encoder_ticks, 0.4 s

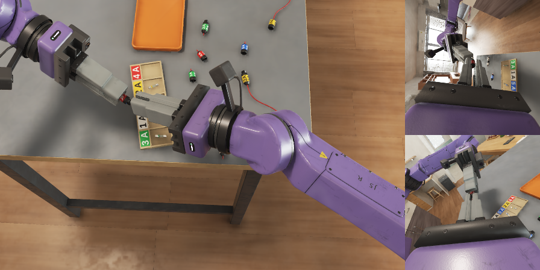R joints 84 79 100 129 118 24 -23, 492 -111 166, 47 85 -23, 81 -52 -28, 4. L joints 102 9 72 49 38 -108 36, 518 -71 164, -59 -76 -29, 10 29 -95, 11. Torso joints 577. Camera 200 -170 769, 36 -4 -93, -11 -99 0
3008,2942,3183,3511,3394,2317,1788,4,3204,2155,2863,2608,2476,814,2455,11,577

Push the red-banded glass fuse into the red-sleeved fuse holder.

3026,2914,3173,3495,3359,2314,1830,4,3204,2155,2863,2608,2476,814,2455,0,577
